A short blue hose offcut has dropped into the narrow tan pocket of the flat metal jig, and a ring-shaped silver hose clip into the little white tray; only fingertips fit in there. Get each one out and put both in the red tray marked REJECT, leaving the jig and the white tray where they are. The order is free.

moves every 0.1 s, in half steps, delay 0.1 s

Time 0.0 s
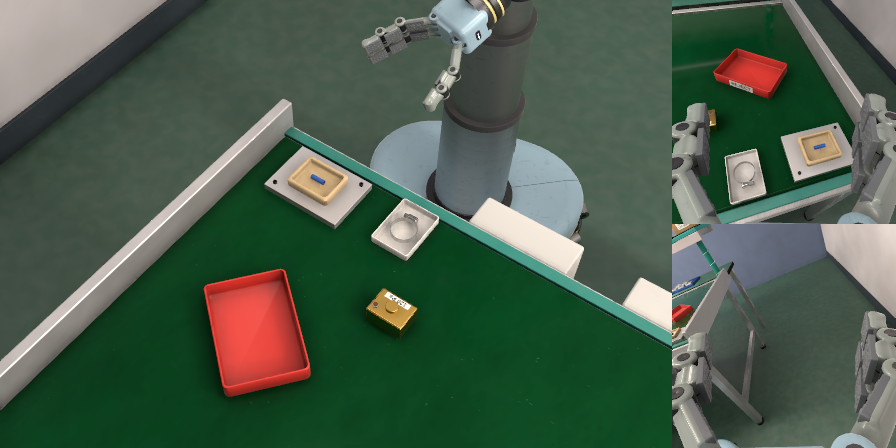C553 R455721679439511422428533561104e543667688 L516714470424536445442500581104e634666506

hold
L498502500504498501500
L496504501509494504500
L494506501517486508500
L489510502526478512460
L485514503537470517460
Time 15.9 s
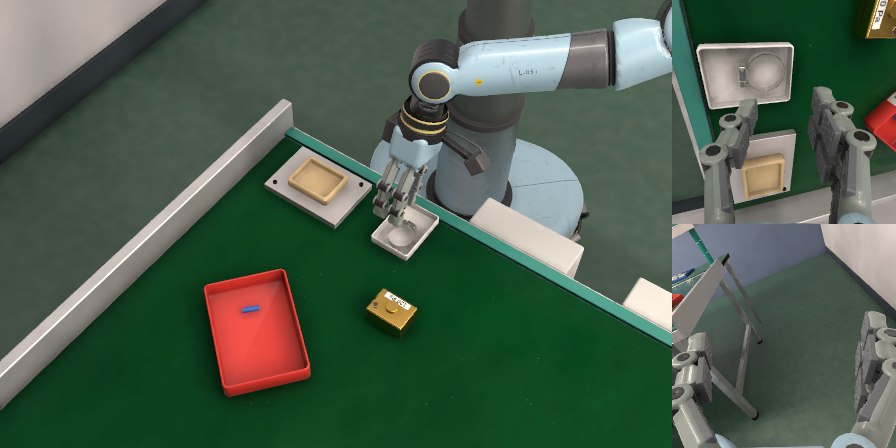C553 R455740679439511422428533561104e543686689 L518757450481596479443472423043e604681457

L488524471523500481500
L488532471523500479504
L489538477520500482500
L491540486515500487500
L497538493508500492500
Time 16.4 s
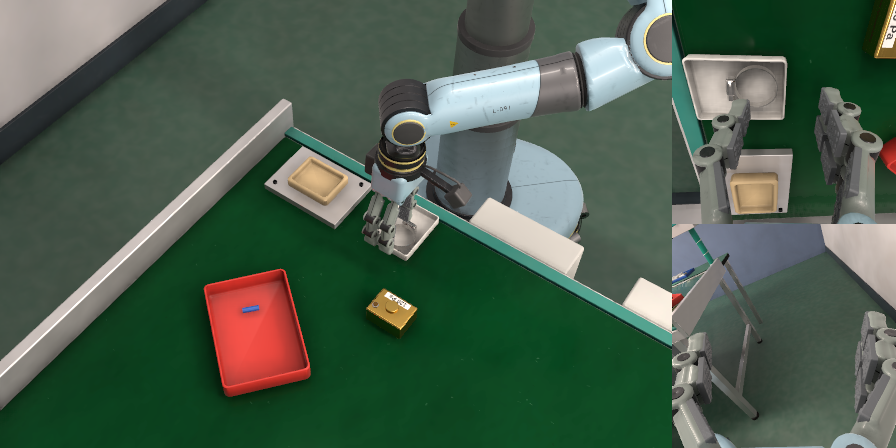C553 R455740679439511422428533561104e543686689 L515764444497600496440495420054e593685456

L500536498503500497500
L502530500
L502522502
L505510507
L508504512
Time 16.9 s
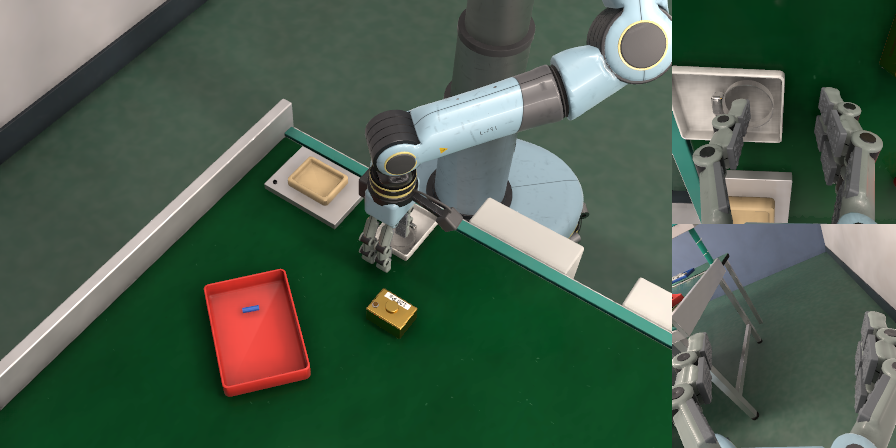C553 R455740679439511422428533561104e543686689 L515773443500600500440500420054e589691461

L511500517
L508500518
L507498516
L504498511
L503492505
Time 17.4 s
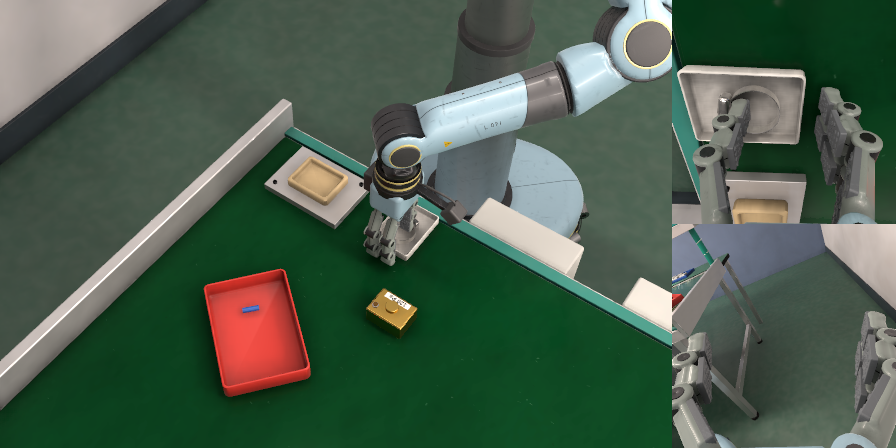C553 R455740679439511422428533561104e543686689 L517773447500600500440500420054e591691462

L500484502
L502476500
L503472505
L513474515502500500500
L519478523502500502500
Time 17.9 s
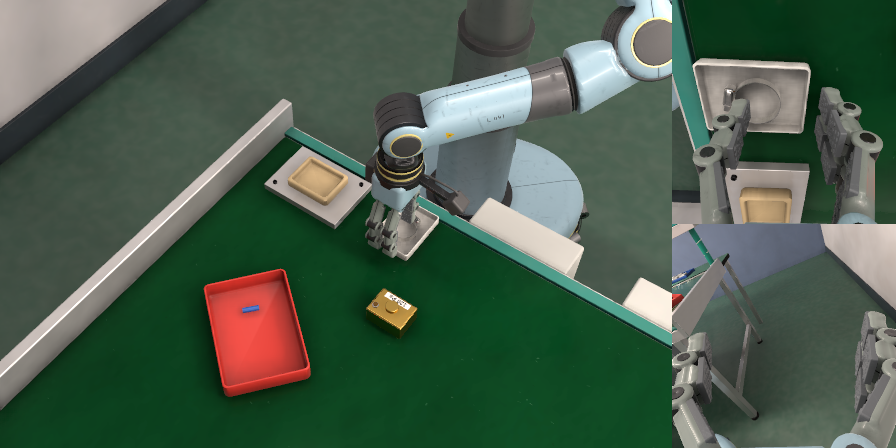C553 R455740679439511422428533561104e543686689 L517769448500600500440500420054e593689460

L521484523
L516490518502500502500
L510496510
hold
hold
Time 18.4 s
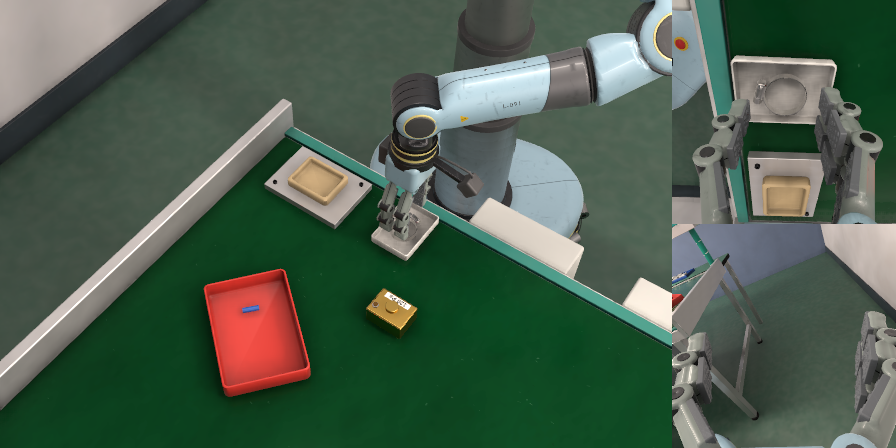C553 R455740679439511422428533561104e543686689 L522765453498600501440500420054e599685458

hold
L498506500500506500500
L500512500500512498500
L500518502500516498500
L500520502498516498500
L500522500498512498500
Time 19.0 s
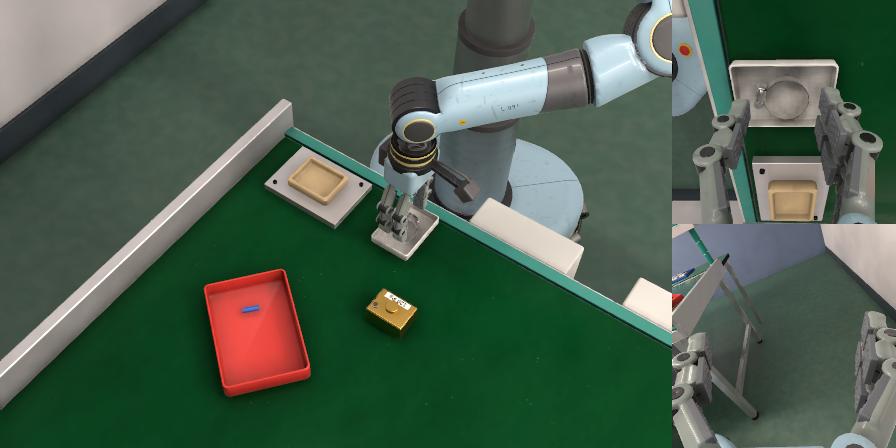C553 R455740679439511422428533561104e543686689 L521768453499600501435500424054e598687459

L502524500
L502522500500502500500
L500520500
L500510500
hold
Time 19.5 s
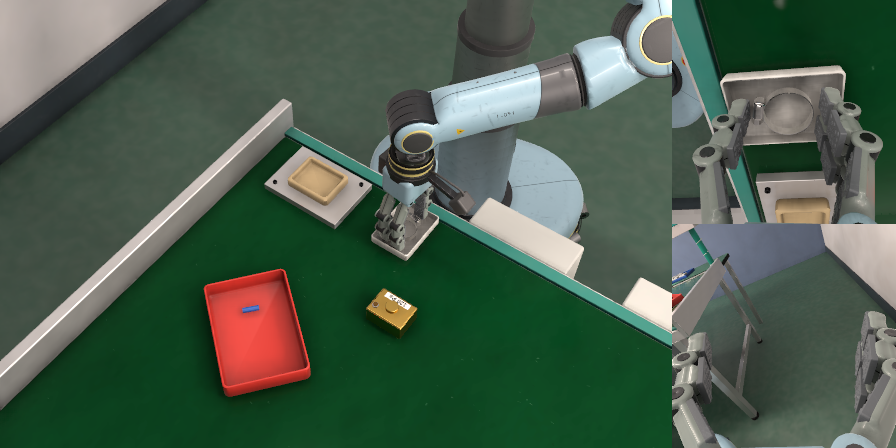C553 R455740679439511422428533561104e543686689 L521774453500600501431501428054e596691464

hold
L500500500
L500500500500500500488
hold
hold
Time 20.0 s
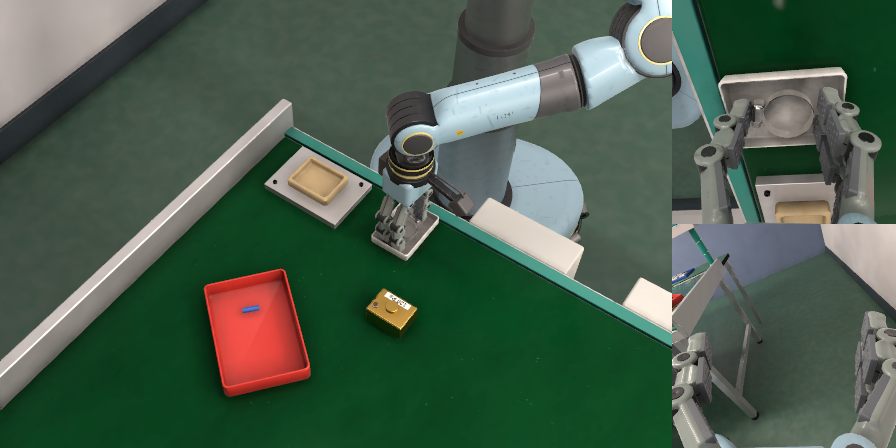C553 R455740679439511422428533561104e543686689 L521774453500600501431501428048e596691464

hold
L500498500
L498486500498500502493
L498470498495500503504
L495452493490500508500
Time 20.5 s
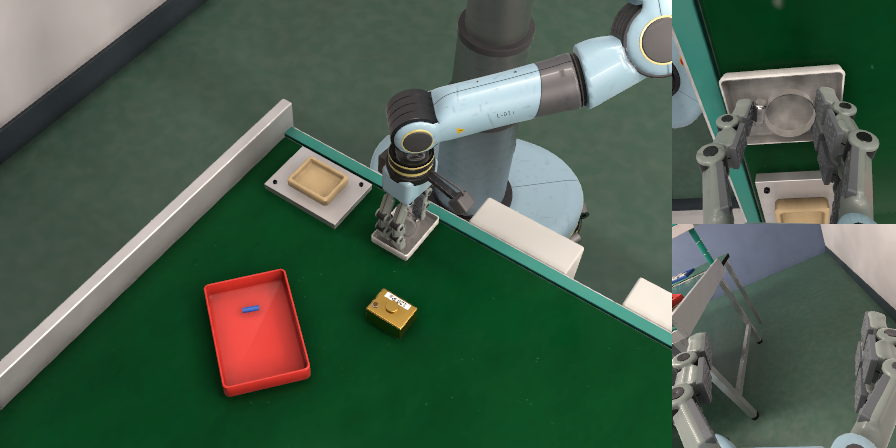C553 R455740679439511422428533561104e543686689 L521772453499600500431499428048e596690464

L492444490482500515500
L486446489477500519500
L486454489475500521500
L490466492480500518500
L493478494485500511500
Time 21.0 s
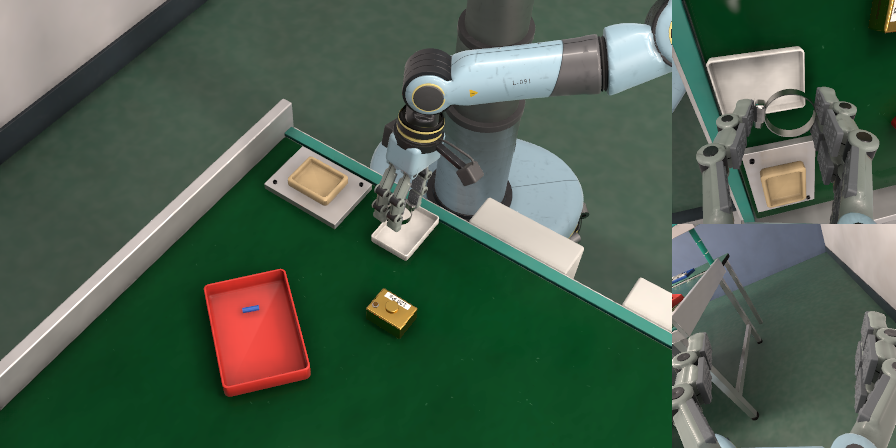C553 R455740679439511422428533561104e543686689 L518759451484597481433475430048e604682458

L497490497492500506500
hold
hold
hold
L492498490502496500500
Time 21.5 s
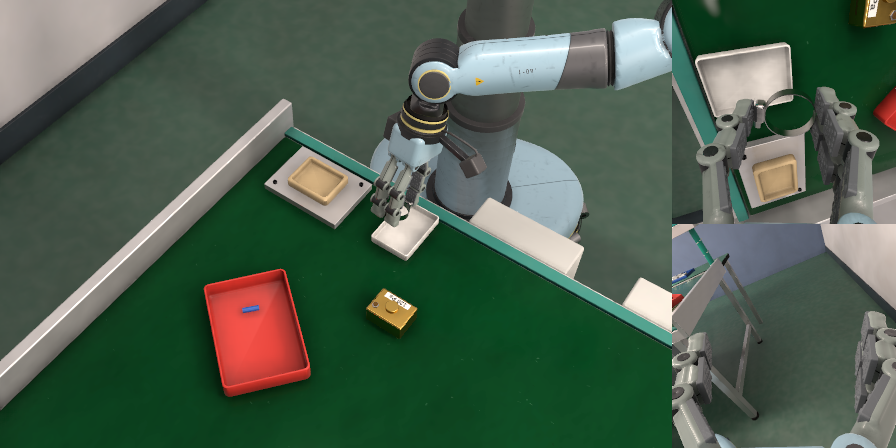C553 R455740679439511422428533561104e543686689 L518758450481596478433471431048e606682458

L480498479503490505500
L465498465506482510500
L453500455510476512500
L444500447511470515500
L439500441513468515500
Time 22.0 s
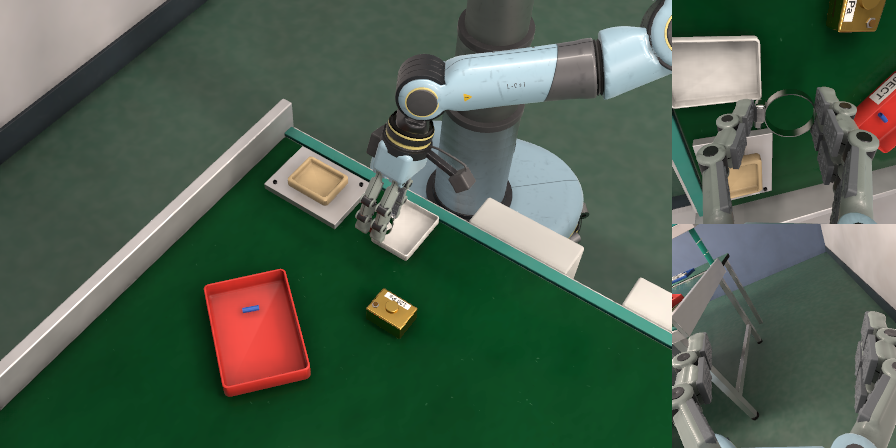C553 R455740679439511422428533561104e543686689 L510757443478596481445472421048e601681455

L439500441513466515500
L437500441513466515500
L439502441513468515500
L439502441515468516500
L437504441515468516500
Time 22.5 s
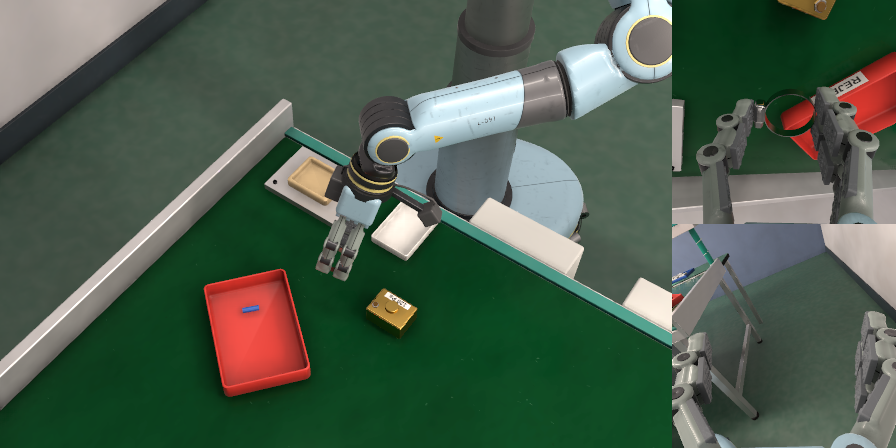C553 R455740679439511422428533561104e543686689 L494758427471594485474477406048e588683453

L437506441515466514500
L437510441515466514500
L439512441515468514500
L441516442515470514500
L444522447514470511500
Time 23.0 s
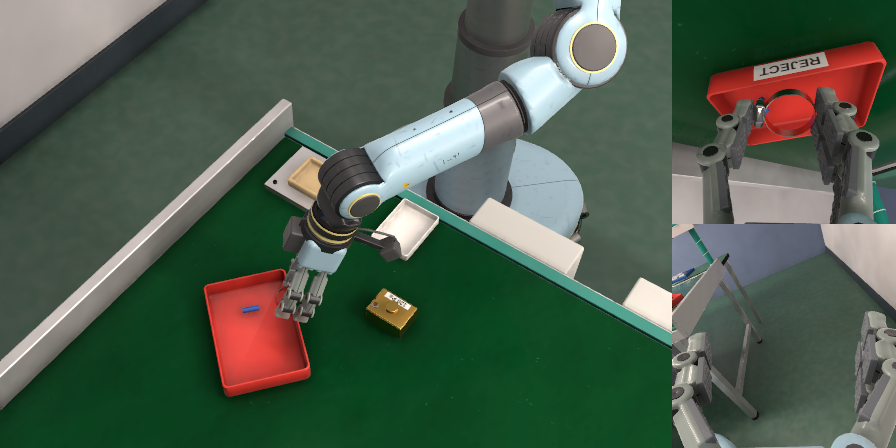C553 R455740679439511422428533561104e543686689 L479760412463592490504491401048e570686454

L454534459513476507500
L465544472509482504500
L483544486
L495538497
L502524500
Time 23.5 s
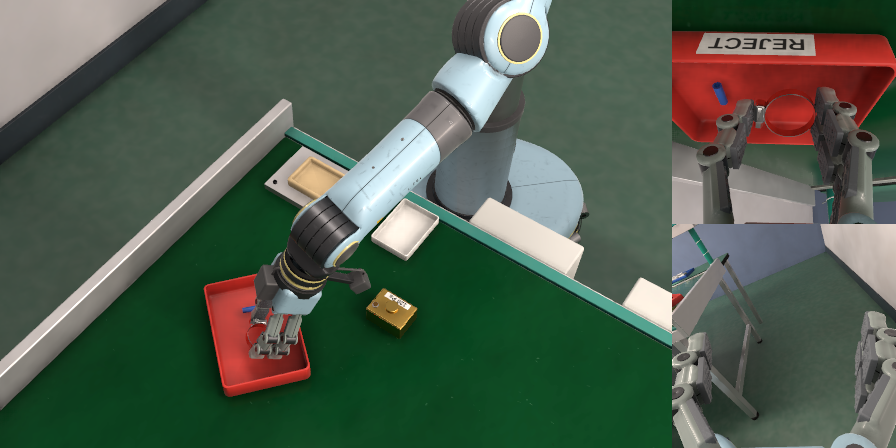C553 R455740679439511422428533561104e543686689 L470769403459591492521501402048e546683457

hold
hold
hold
L500500502500500500510
L500500502500500500509
hold
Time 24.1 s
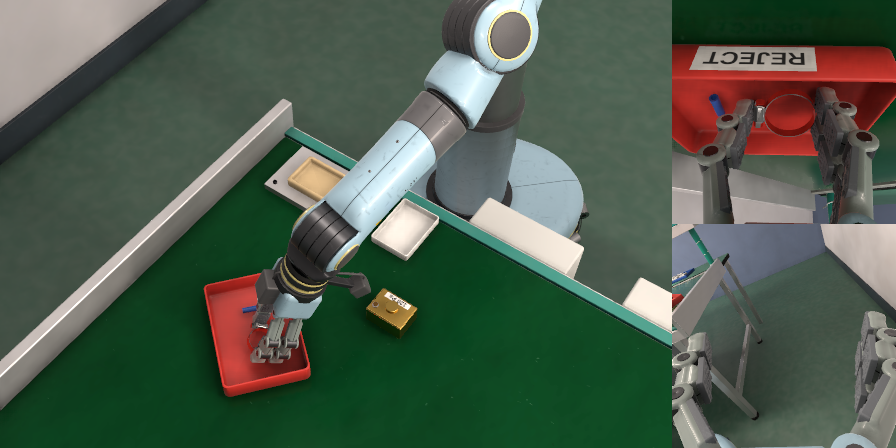C553 R455740679439511422428533561104e543686689 L470771404460591491521500402054e543683458

hold
hold
L502488500
L502472500
L506448501
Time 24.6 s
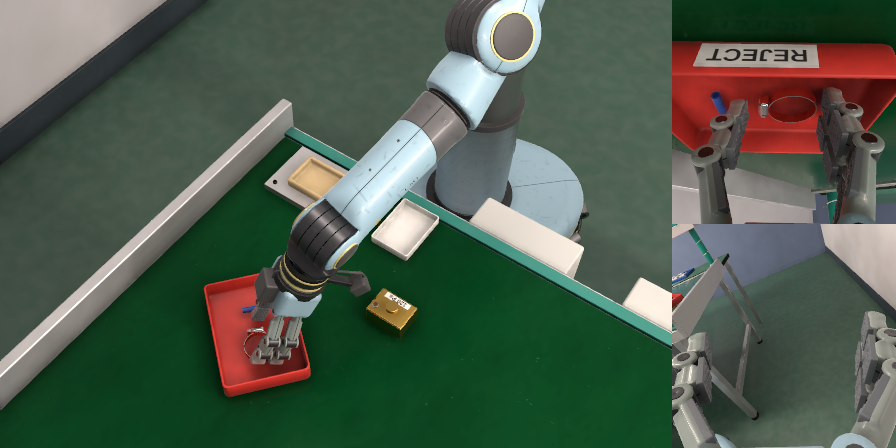C553 R455740679439511422428533561104e543686689 L470770404460591491521500402057e544683458

L511428507502500500540
L517412516502500500540
L523406524502500502540
L528410529502500502534
L530420529
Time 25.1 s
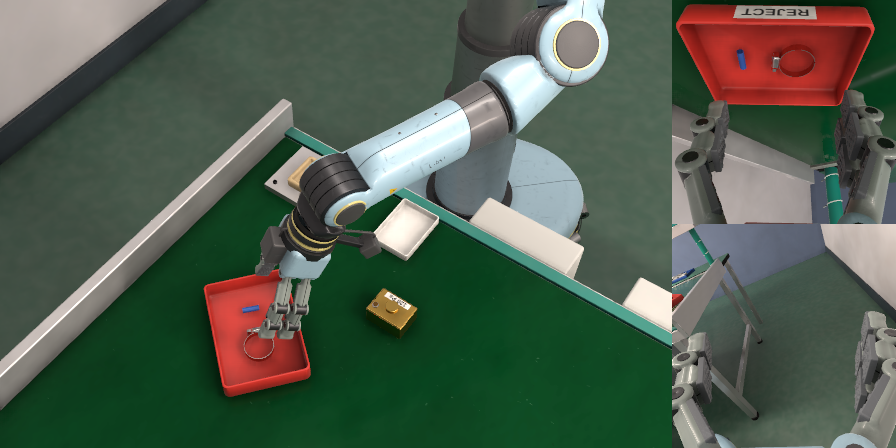C553 R455740679439511422428533561104e543686689 L475748408459591491521500402096e568681449

L523440526
L516460520
L508480512
hold
hold
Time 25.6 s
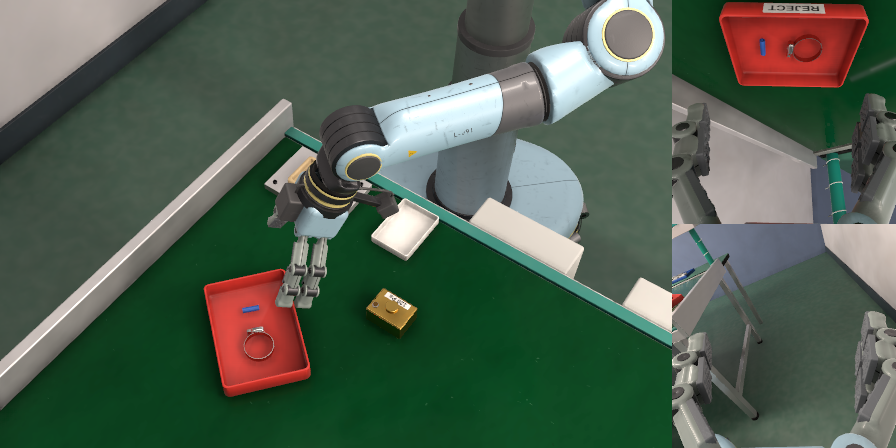C553 R455740679439511422428533561104e543686689 L478739413459591491521500402104e576676444

hold
hold
hold
hold
hold
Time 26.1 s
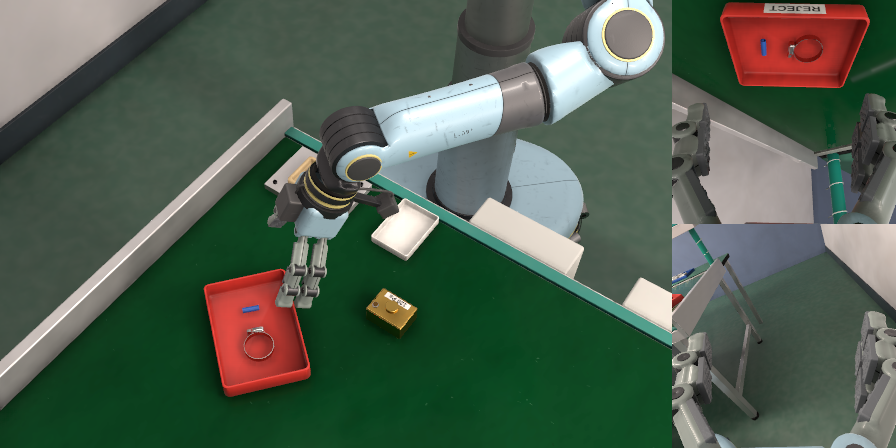C553 R455740679439511422428533561104e543686689 L478739413459591492521501402104e576676444

hold
hold
hold
hold
hold
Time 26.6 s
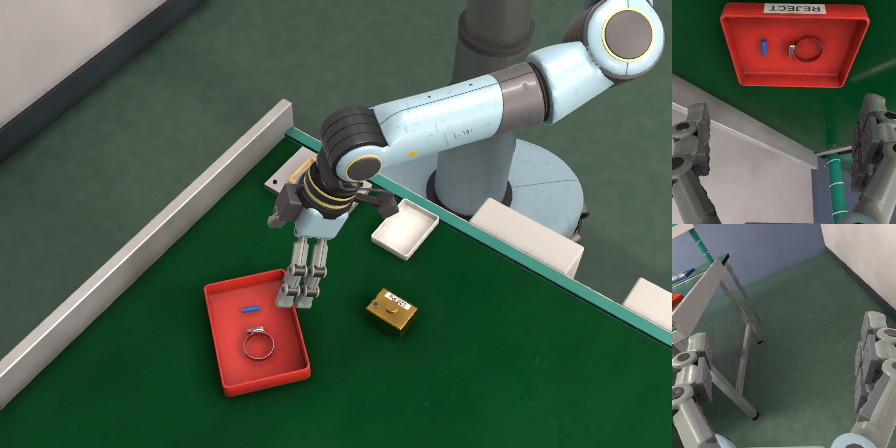C553 R455740679439511422428533561104e543686689 L478739413459591492521501402104e576676444

done
